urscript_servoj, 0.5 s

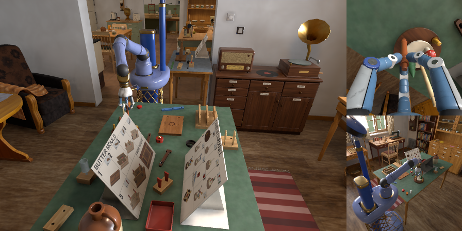R joints 20 58 40 69 -36 65 5, 646 14 147, 1 2 -100, 96 27 1, 10, tips 0 -13 146, 12 6 146, -12 6 146. Torso joints 573. Base. Camera 1868 427 801, -87 -8 -49, -10 100 1
servoj([0.3447, 1.0145, 0.6908, 1.1991, -0.6240, 1.1272, 0.0926])
rq_move(236)
set_thumb([0.000, -0.013, 0.146])
set_index([0.012, 0.006, 0.146])
set_middle([-0.012, 0.006, 0.146])
set_torso([0.573])
set_base([0.000, 0.000, 0.0000])

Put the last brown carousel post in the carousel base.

servoj([0.3428, 1.0216, 0.6865, 1.2004, -0.6261, 1.1186, 0.0937])
rq_move(228)
set_thumb([0.000, -0.016, 0.146])
set_index([0.013, 0.007, 0.146])
set_middle([-0.014, 0.007, 0.146])
